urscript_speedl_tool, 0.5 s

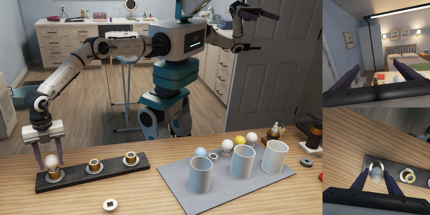R -398 643 737, 0 100 0, 91 0 42, 58. L 527 200 1326, 35 7 -93, -93 -3 -35, 128. Base. Camera 735, 1 48 88, 100 -2 0

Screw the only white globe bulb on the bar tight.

speedl(in_tool([-0.001, 0.000, 0.001, 0.00, -0.01, -2.06]), a=5) # right
rq_move(140) # right
speedl(in_tool([0.000, 0.000, 0.000, 0.00, 0.00, 0.00]), a=5) # left
rq_move(0) # left
set_base([0.000, 0.000, 0.000])
